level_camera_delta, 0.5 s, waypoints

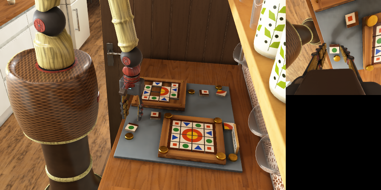R -42 768 1002, 0 100 1, 94 1 -35, 52. Base. Camera 843, 0 55 83, 100 0 0

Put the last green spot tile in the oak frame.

R497511480499502500500 B500500500
